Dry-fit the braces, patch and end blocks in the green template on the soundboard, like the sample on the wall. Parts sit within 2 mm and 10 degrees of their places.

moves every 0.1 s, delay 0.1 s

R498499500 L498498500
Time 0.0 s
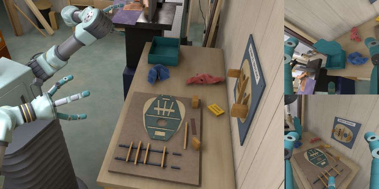C541 R447650415584507554549534419142t500418647i571541647m429541647e385683325 L471653562589529536525534410142t500582647i571459647m429459647e456618486

B502504494
B506514480
B512526462
L504502503 B517537447
B520543438
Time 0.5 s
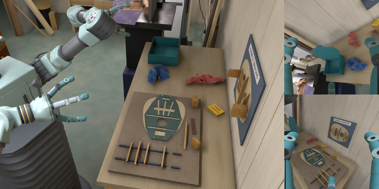C541 R450650410589507545541534415142t500418647i571541647m429541647e382683328 L488651555592529527517535408142t500582647i571459647m429459647e467619481

B521544436
B519539442
B514530455
B508518473
hold
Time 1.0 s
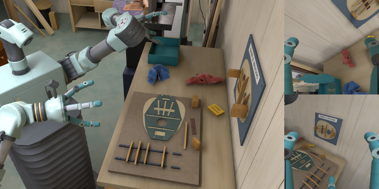C541 R461650405596507529525534409142t500418647i571541647m429541647e375683335 L524653540595530510499535406142t500582647i571459647m429459647e487618470

hold
hold
hold
hold
hold
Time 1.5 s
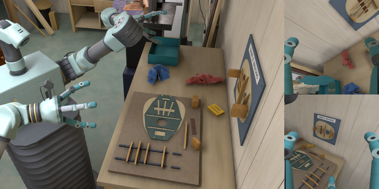C541 R459650404596507529525534409142t500418647i571541647m429541647e375683335 L522653540595529510499534406142t500582647i571459647m429459647e487619470

hold
hold
hold
hold
hold
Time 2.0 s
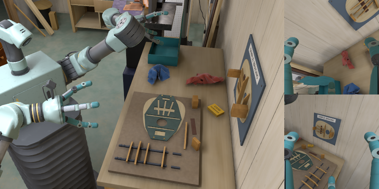C541 R459650404596507529525534409142t500418647i571541647m429541647e375683335 L522652540595529510500534406142t500582647i571459647m429459647e488618470

hold
L499498500t500497500i497502500m503502500
L498497500t500488500i490506500m510506500
Lt500488500i490506500m510506500
Lt500490500i490505500m510505500
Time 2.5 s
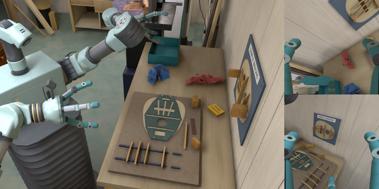C541 R459650404596507529525534409142t500418647i571541647m429541647e375683335 L522652540595529510500534406128t500572647i563464647m437464647e487618470

Lt500493500i490505500m509505500
L499498501t500494500i490506500m510506500
Lt500495500i491506500m509506500
Lt500494500i491506500m509506500
Lt500493500i490506500m510506500
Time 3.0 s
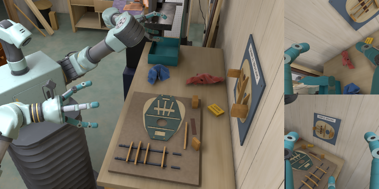C541 R459650404596507529525534409142t500418647i571541647m429541647e375683335 L523652540595529510499534406101t500562647i549472647m451472647e487618470

Lt500492500i490506500m510505500
L498499502501500501500t500492500i490506500m510505500
L498500503502499502500t500492500i490506500m510506500
L498501505503498503500t500492500i489506500m510506500
L498502507504498504500t500492500i489506500m511506500
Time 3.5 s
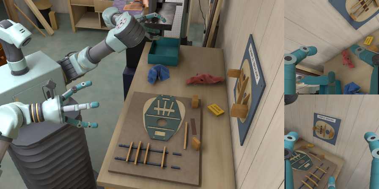C541 R459650404596507529525534409142t500418647i571541647m429541647e375683335 L522652541594531511500536407071t500550647i535480647m465480647e488619470

L498502509505498505500t500489500i489506500m511506500
L497502510507497506500t500488500i495503500m510505500
L497503512508497506500t500488500i495503500m505503500
L496503513509496507500t500487500i497502500m503502500
L496503515510496509500t500497499i495503498m505503498
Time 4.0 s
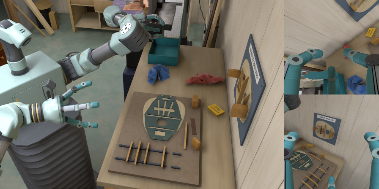C541 R459650404596507529525534409142t500418647i571541647m429541647e375683335 L522654545591537518500544410043t500533647i524486647m476486647e492625470

L495502517511495510500t500489496i484509493m515509493
L495501518513495511500t500497499i498501499m501501499
L494500519514494512500t500490498i492505497m508505497
L494499520515494513500t500502502i508496503m492496503
L493498521516493514500t500501502
